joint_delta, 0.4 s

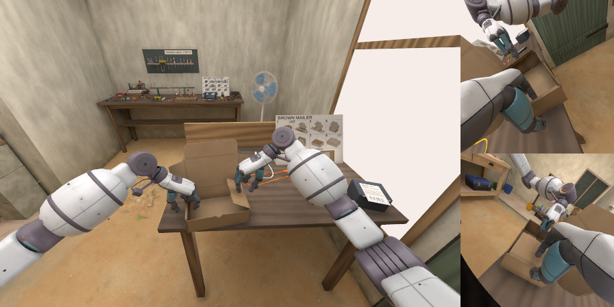R joints 76 25 -33 86 88 -95 -58, 734 -64 931, -3 15 -99, -19 97 16, 16, tips 21 32 153, 23 83 155, 9 54 93. L joints 71 47 -43 102 85 -75 -41, 686 179 872, 1 0 -100, -19 98 0, 31, tips 21 -23 153, 22 -94 154, 9 -55 94. Torso joints 435. Base. Head 0 31. Camera 224 -1 1412, 85 0 -52, 0 -100 0

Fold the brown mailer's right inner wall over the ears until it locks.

R508498467504457496511501t500500500i499502500 L497498497492500499496499t500500500i500500500m500501504 B500500500
